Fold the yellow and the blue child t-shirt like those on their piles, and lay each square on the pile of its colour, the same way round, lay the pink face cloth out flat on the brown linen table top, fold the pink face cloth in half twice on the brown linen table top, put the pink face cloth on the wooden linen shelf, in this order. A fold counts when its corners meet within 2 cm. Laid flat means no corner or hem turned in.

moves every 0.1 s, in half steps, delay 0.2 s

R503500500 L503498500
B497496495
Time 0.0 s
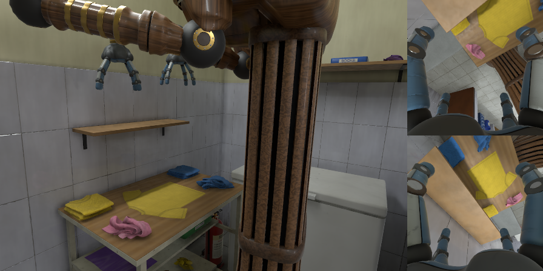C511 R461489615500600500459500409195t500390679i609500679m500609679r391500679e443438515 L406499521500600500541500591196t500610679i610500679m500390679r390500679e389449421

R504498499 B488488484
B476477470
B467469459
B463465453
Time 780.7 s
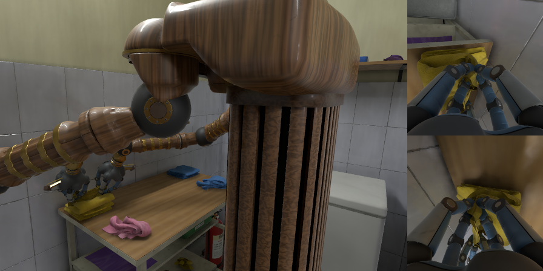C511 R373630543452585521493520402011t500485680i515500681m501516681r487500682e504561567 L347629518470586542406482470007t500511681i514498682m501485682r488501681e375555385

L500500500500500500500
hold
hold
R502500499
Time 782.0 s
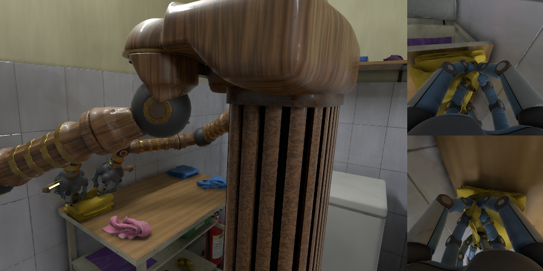C511 R371632545453586520494520402028t500474679i522500678m501522678r477500679e502561566 L345632519470586542406482470027t500524680i523500679m500477678r475501680e375556387

R500496500t500499500i509500501m500503501r497500500 L498494501i502500499m500497500
R498494501i506500501r501500500 L498496501m500500501r501500500
R495488504501500502500t500503499i498500499m500497499r503500499 L495490504501500502500t500499500
R494484505502500503500t500505498i491500498m500493497r507500497 L492484506502500503500t500496498i495500498m500504498r505500498
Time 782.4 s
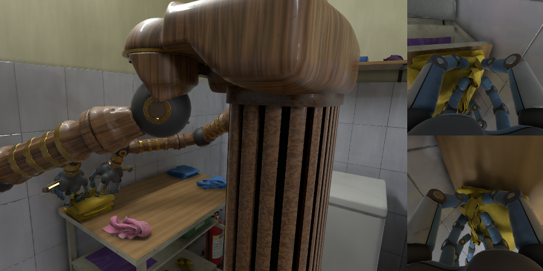C511 R370632545453586520494520402043t500469679i534500678m500531679r468500679e502561566 L345631520470586542406482470043t500531679i531500678m500469678r468500678e375554387

R492484506504500505500t500508496i486500495m500489494r511500495 L492482506502500503500t500500501i499500500m500501500r501500500
R492486506504500505500t500506497m500491496 L492484506502500503500t500501500
R492488506i494500498r505500498 L492488506504500505500t500502501i502500501r498500501
R492490506501500504500t500500501i499500500m500499500r501500500 L492490506504500505500
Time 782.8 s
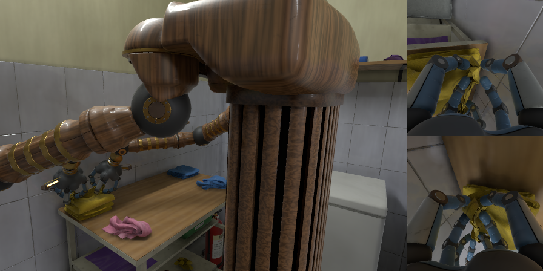C511 R368629547451584522493522403027t500476675i523500675m500522674r478500675e501560566 L342628521468585543407481470041t500530679i529500678m500470679r470500678e375553388

R491490507502500506500t500499501i502500501m500502501r498500501 L491492505504500505500
R492492506504500505500t500498502i503500502m500503502r497500502 L492494506
R492494506504500505500i504500502m500504502r496500502 L492496506502500503500
R492496506504500505500t500498501i504500502m500504502r496500502 L492496506504500505500
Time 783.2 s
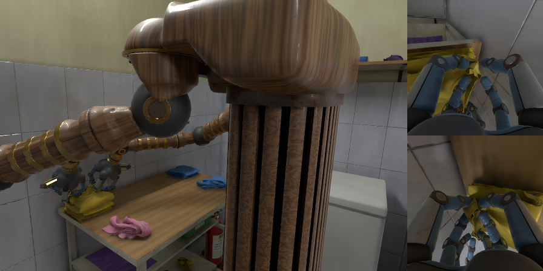C511 R366628548448582523493523403028t500475676i524500675m500523675r477500675e501560566 L340627523466583545407479469042t500531679i530500678m500469679r469500679e375553388

R494498505504500505500t500498501i503500502 L495498507504500505500
R495500504m500502502 L495500504504500505500
R495504504502500503500i502500501m500502501r498500501 L495504504
R495506504504500505500t500496501i503500501m500504502r496500502 L495506504502500503500
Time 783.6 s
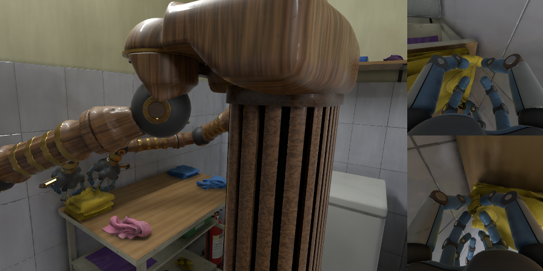C511 R364627550446580525492525403034t500473678i528500678m500526677r474500677e501560565 L338626525464580547408477469042t500531679i530500678m500469679r469500679e375554388

R495508504504500505500 L497506505502500506500
R497508505r497500501 L495508504502500506500
R495504504501500504500 L495504504504500505500
R495498504502500506500 L495498504
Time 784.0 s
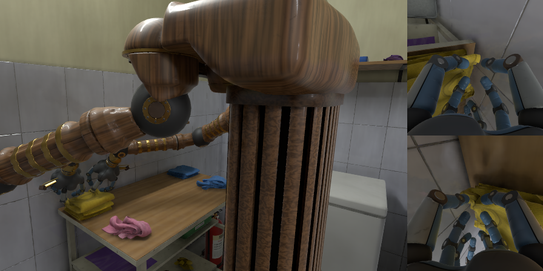C511 R362629551444578527491527404041t500469679i530500679m500530679r470500679e501562565 L336628526461579548409474468042t500531679i530500678m500469679r469500679e376556389

R500496503502500503500
L503496500501500502500
R502498499
L502498499
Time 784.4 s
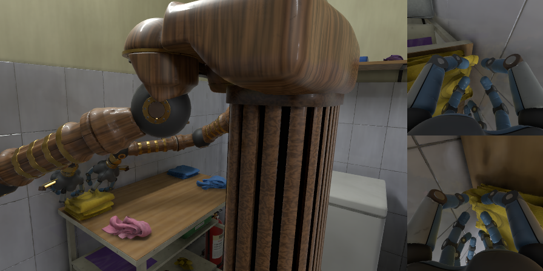C511 R361629552442577528491527404041t500469679i530500679m500530679r469500679e501563564 L335628526460577549409474468042t500531679i530500678m500469679r469500679e376557389

hold
hold
R508484494 L506488498
R515470490 L509476495
R521466488e504484512 L509468493
